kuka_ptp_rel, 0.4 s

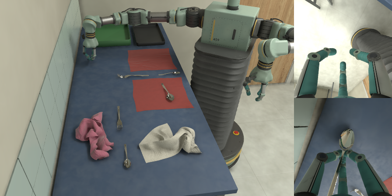R joints 77 75 -73 39 -129 102 -17, 387 -771 51, 6 -8 -100, -62 78 -10, 0, tips 0 -8 146, 5 2 147, -7 3 146. L joints 110 50 -103 112 -111 106 -64, 452 252 150, 0 0 -100, 0 -100 0, 40, tips 0 28 146, 24 -14 147, -24 -14 147. Torso joints 335. Base. Camera 1554 257 874, -70 -37 -61, -47 88 0

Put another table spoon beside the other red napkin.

R: PTP_REL {A1 -1.23, A2 3.54, A3 -0.02, A4 7.68, A5 0.72, A6 1.81, A7 3.88}
L: PTP_REL {A1 -0.02, A2 -0.02, A3 -0.01, A4 -0.05, A5 0.00, A6 -0.01, A7 -0.03}
L: GRIP(40.6)
